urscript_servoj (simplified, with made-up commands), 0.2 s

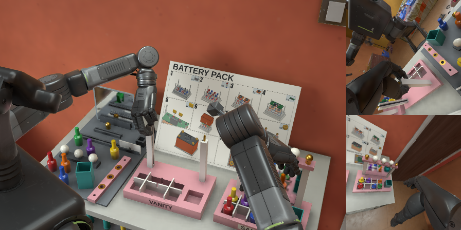R joints 105 63 -73 117 -108 98 -116, 457 -293 343, 0 0 -100, 96 -26 0, 96, tips 15 -12 123, 21 106 124, 4 106 125, -13 107 122, -28 104 102. L joints 85 25 -71 49 113 -111 -135, 538 165 188, 12 -31 -94, 94 34 1, 13, tips 14 -33 124, 24 -61 125, 5 -61 124, -10 -42 56, -22 -42 51. Torso joints 266. Camera -201 -626 1039, 59 55 -59, 68 -73 -1
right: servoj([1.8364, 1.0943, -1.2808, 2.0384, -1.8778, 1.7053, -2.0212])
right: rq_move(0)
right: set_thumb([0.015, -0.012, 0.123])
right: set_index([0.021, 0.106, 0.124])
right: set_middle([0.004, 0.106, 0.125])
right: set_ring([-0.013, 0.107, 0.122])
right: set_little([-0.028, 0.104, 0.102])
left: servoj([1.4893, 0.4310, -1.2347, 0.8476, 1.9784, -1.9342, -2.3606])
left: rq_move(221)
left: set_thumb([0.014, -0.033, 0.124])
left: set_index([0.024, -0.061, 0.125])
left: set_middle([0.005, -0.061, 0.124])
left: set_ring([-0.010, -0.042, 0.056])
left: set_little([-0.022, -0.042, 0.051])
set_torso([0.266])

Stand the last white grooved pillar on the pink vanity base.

right: servoj([1.8385, 1.0906, -1.2805, 2.0336, -1.8774, 1.7070, -2.0229])
left: servoj([1.4668, 0.4202, -1.2461, 0.8251, 1.9586, -1.9196, -2.3872])
left: rq_move(254)
left: set_thumb([0.019, -0.068, 0.108])
left: set_index([0.022, -0.046, 0.119])
left: set_middle([0.005, -0.046, 0.117])
left: set_ring([-0.010, -0.043, 0.056])
left: set_little([-0.021, -0.042, 0.051])
